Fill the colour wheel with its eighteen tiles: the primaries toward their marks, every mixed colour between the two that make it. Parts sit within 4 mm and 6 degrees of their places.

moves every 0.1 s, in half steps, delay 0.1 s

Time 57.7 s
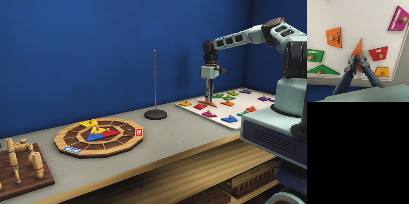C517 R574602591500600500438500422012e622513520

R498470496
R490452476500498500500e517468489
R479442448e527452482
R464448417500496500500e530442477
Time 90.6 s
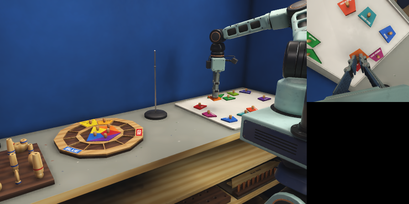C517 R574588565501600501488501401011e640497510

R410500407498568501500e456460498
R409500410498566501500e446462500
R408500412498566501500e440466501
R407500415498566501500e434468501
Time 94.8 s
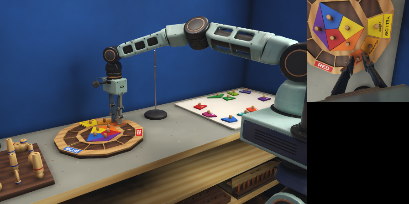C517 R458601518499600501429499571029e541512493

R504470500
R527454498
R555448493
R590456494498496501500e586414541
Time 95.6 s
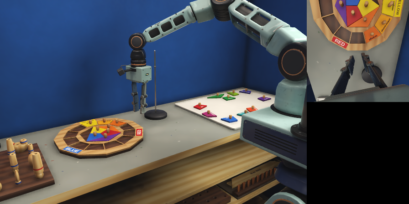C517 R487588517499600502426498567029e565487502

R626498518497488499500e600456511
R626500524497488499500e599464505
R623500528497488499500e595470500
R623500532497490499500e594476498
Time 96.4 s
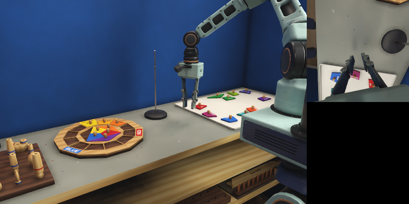C517 R542588530499600501415498553029e609471503

R616500546499488498500e578500485
R619500549499490498500e578504484
R617502549499490498500e573508483
R615502548499488498500e568512481
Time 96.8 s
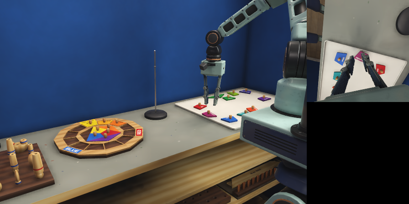C517 R569588540499600500411499545029e628471499

R615500548499488498500e565514480
R617500549502488499500e563516481
R617502549502488499500e560520482
R618506547499490498500e556524484
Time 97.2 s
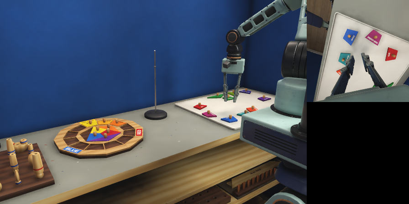C517 R594588551499600500407499537029e643474495

R616510546501490497500e551528488
R601518537501492497500e542528492
R585524528502494499500e533528495
R555526519500496500500e520524501
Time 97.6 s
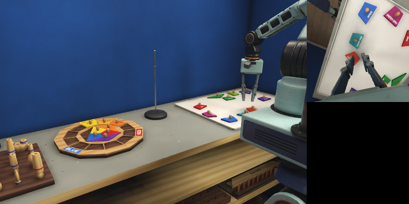C517 R616591559500600500405500531029e655480492

R527524508499496498500e509518505
R507514501501498497500
R501504502
hold
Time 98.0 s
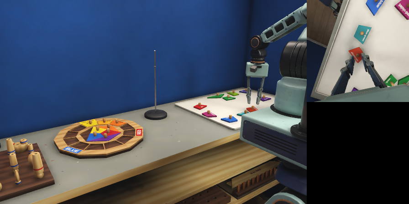C517 R624595562500600500404500528029e658484492

hold
R500516500
R502532499
R500534500
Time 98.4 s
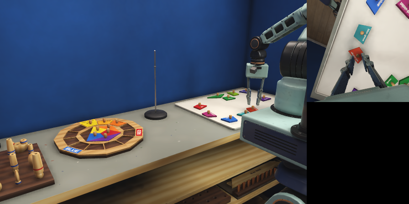C517 R624597562500600500404500528029e658485493

R499526498
R499514498
hold
hold
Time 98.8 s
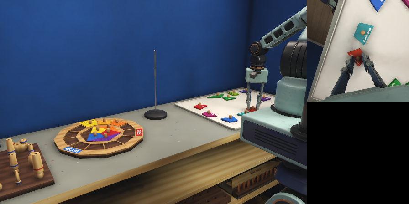C517 R624602562500600500404500528029e658487495

R500500500500500500471
hold
hold
hold
hold
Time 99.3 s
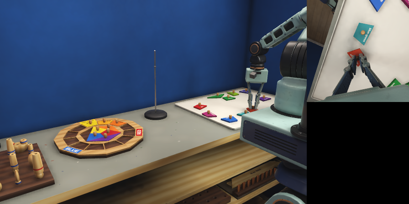C517 R624602562500600500404500528012e658487495

hold
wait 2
R500488500
R497472499
R480452489e498474484
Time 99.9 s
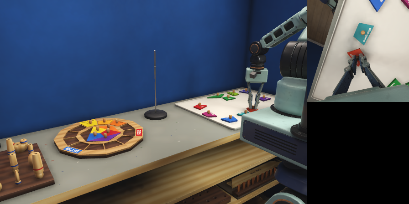C517 R624602562500600500404500528012e658487494

R461444477500498500500
R432450461500496500500
R406466445498494501500e467456492
R393482440497490499500e461466501
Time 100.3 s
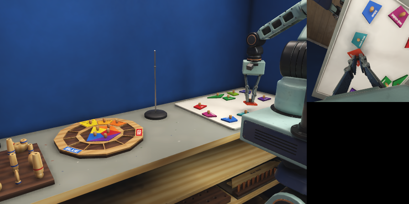C517 R618592558500600501404500527012e655479490

R390490441498488501500e456474509
R391496445498488501500e454480514
R389498446500488500500e450486520
R388502448500488500500e445492524
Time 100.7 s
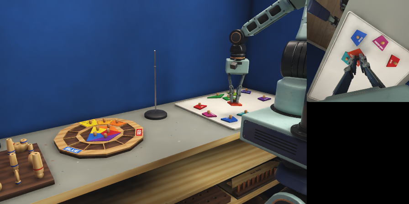C517 R591588544501600500402501519012e645472492

R387500451499488503500e440494527
R385500452499488503500e433498527
R384500454501486502500e430504529
R385500456500486500500e426510530
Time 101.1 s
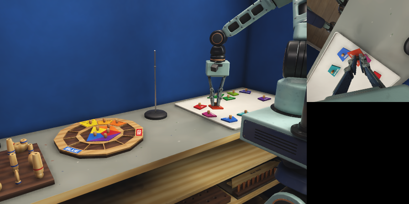C517 R566588532501600500400501510012e630470498

R384500459498488501500e421514530
R381500462499488503500e418518527
R382500464501488502500e415520524
R382500466501488502500e411524521
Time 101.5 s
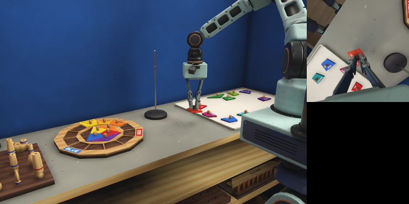C517 R540588523501600500400501500012e612473504

R381500468501488502500e409528515
R379500469501486502500e407534510
R378500472501486502500e403538505
R378502476501488502500e402540499
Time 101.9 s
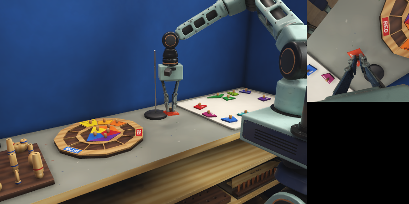C517 R514588516501600500401501490012e592480508

R381504477501488502500e402544492
R381508479501490502500e403548485
R387512483501492502500e405552478
R407522488501494502500e419550477
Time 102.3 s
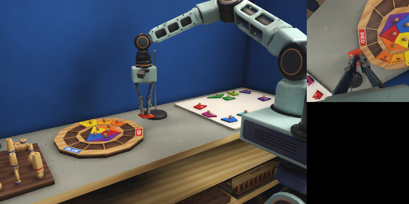C517 R487589510501600500402501481012e569490506

R430530492503496501500e440544479
R455528497
R477526501
R492520501
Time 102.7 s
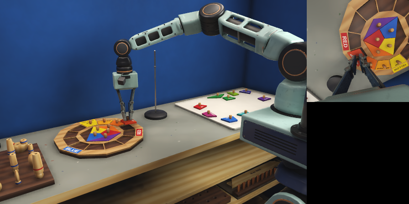C517 R471594508501600500402501478012e554500501

R498514501
hold
hold
hold
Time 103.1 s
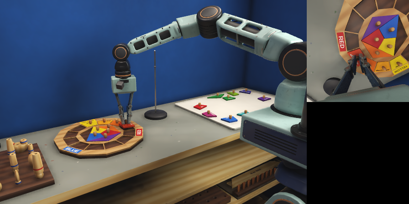C517 R469598508500600501402501478012e553502501

hold
R500504500
R501510502501500502500
R501512502
R500512500
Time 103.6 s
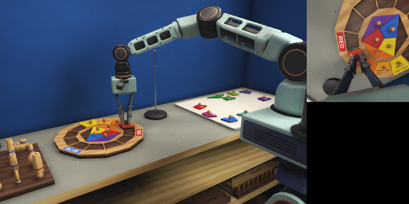C517 R469599508500600501402500478012e553502501

R500510500
R500508500
hold
R500502500
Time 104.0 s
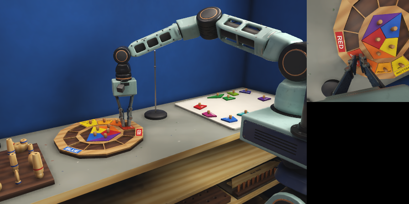C517 R469601508500600501402500478012e553503502

hold
hold
R500502500500500500517
hold
R500500500
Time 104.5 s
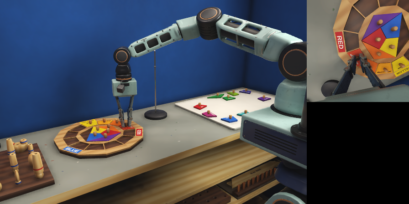C517 R469601508500600501402500478019e553503502

hold
hold
hold
R500488500
R504474500
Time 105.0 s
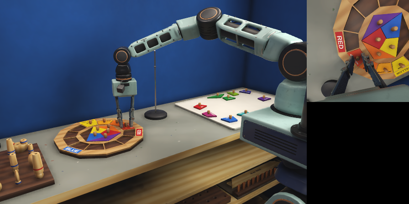C517 R469601508500600501402500478029e553503502

R523456497
R548448496e549452515
R580454495e576444523
R608470499e594440524
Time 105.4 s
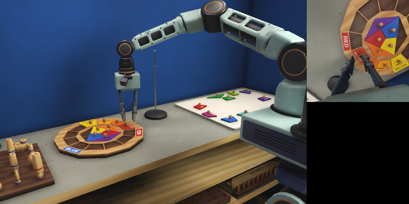C517 R475593508499600501402500478029e559496503

R620484508e601444520
R620492520e601454515
R616498535e598466512
R612500547e595476511
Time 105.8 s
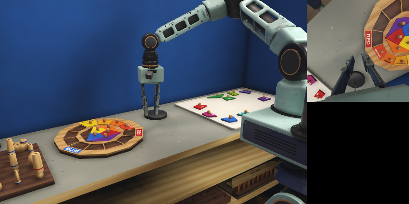C517 R499588510499600502402499478029e580483507

R605500561e588486510
R598500572497500499500e580494506
R589500580e572504507
R581500588e562514509
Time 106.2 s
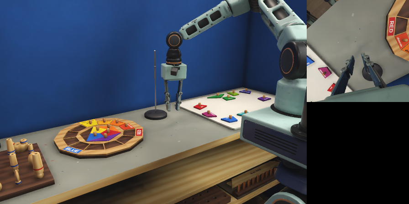C517 R523588523499600501402499478029e601479509

R573502595499502498500e551518509
R571502601e543522511
R565502601e535528512
R564502604e528534515
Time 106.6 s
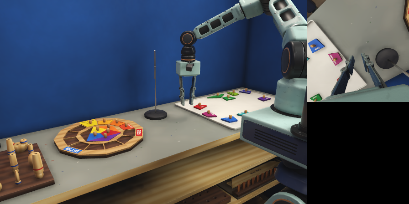C517 R538588541499600500402499479029e614483511

R560506605e519538516
R557510604e509540518
R551520589e503540518
R542524571e500538517
